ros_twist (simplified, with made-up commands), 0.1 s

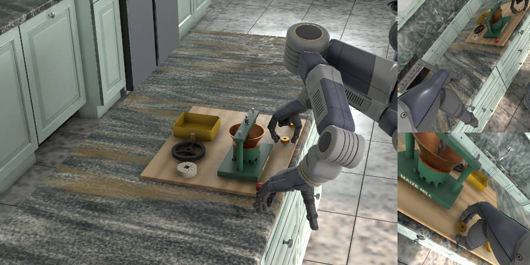R 386 -359 908, -1 0 -100, 98 -18 -1, 36, tips 15 21 124, 24 73 125, 6 72 125, -10 42 60, -22 40 54. L 369 290 1084, 0 0 -100, -82 57 0, 96, tips 15 12 123, 21 -105 124, 4 -106 125, -13 -107 122, -28 -104 102. Base. Camera 384 1392 1865, 14 -87 -47, -99 -14 -3

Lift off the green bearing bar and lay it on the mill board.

right_twist: {linear: {x: 0.000, y: 0.007, z: -0.004}, angular: {x: 0.00, y: 0.00, z: 0.00}}
right_gripper: {position: 0.037}
right_thumb: {thumb_x: 0.000, thumb_y: 0.000, thumb_z: 0.000}
right_index: {index_x: 0.000, index_y: 0.000, index_z: 0.000}
right_middle: {middle_x: 0.000, middle_y: 0.000, middle_z: 0.000}
right_ring: {ring_x: 0.000, ring_y: -0.003, ring_z: 0.026}
right_little: {little_x: 0.004, little_y: -0.005, little_z: 0.017}
left_twist: {linear: {x: 0.000, y: 0.000, z: 0.000}, angular: {x: 0.00, y: 0.00, z: 0.00}}
left_gripper: {position: 0.096}
left_thumb: {thumb_x: 0.000, thumb_y: 0.000, thumb_z: 0.000}
left_index: {index_x: 0.000, index_y: 0.000, index_z: 0.000}
left_middle: {middle_x: 0.000, middle_y: 0.000, middle_z: 0.000}
left_ring: {ring_x: 0.000, ring_y: 0.000, ring_z: 0.000}
left_little: {little_x: 0.000, little_y: 0.000, little_z: 0.000}
cmd_vel: {linear: {x: 0.000, y: 0.000}, angular: {z: 0.00}}
